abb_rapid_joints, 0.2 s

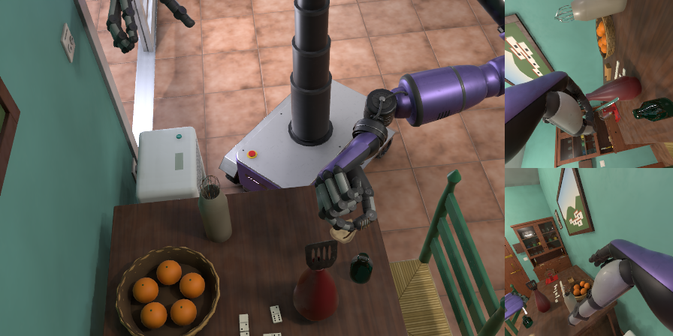R joints 19 25 -19 139 33 -63 66, 638 -68 479, 22 84 -50, 96 -8 28, 168, tips 26 -19 216, 37 182 218, 7 183 219, -22 184 213, -49 181 180. L joints -5 62 -19 123 -25 -52 17, 717 656 236, 56 73 -39, -82 56 -14, 0, tips 29 -68 195, 32 -90 198, 11 -76 124, -17 -71 110, -37 -69 99. Torso joints 577. Camera 1393 1000 1460, -43 -44 -79, -65 76 -7
T_ROB_R: MoveAbsJ [18.6,25.4,-19.4,139.4,33.3,-62.6,66.2], vmax, fine, tool0;
T_ROB_R: g_MoveTo 168.0;
T_ROB_R: Set_thumb [26.2,-18.5,216.2];
T_ROB_R: Set_index [36.9,182.4,218.3];
T_ROB_R: Set_middle [7.0,183.1,219.3];
T_ROB_R: Set_ring [-21.9,183.8,212.8];
T_ROB_R: Set_little [-49.1,180.7,180.0];
T_ROB_L: MoveAbsJ [-5.0,61.9,-19.3,122.8,-24.7,-52.4,16.5], vmax, fine, tool0;
T_ROB_L: g_MoveTo 0.0;
T_ROB_L: Set_thumb [29.2,-68.3,195.1];
T_ROB_L: Set_index [32.1,-90.3,197.8];
T_ROB_L: Set_middle [11.3,-75.8,123.8];
T_ROB_L: Set_ring [-17.2,-70.7,110.0];
T_ROB_L: Set_little [-37.2,-69.3,99.4];
Set_torso [577.1];

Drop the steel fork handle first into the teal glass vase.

T_ROB_R: MoveAbsJ [18.7,25.3,-19.5,139.4,33.1,-62.8,66.3], vmax, fine, tool0;
T_ROB_R: Set_thumb [26.1,-18.5,216.2];
T_ROB_L: MoveAbsJ [-7.9,66.4,-18.5,121.5,-27.2,-48.4,16.0], vmax, fine, tool0;
T_ROB_L: g_MoveTo 0.2;
T_ROB_L: Set_thumb [29.3,-71.1,193.9];
T_ROB_L: Set_index [32.3,-87.5,196.5];
T_ROB_L: Set_middle [11.0,-76.0,124.3];
T_ROB_L: Set_ring [-17.4,-71.0,110.5];
T_ROB_L: Set_little [-37.2,-69.2,99.2];
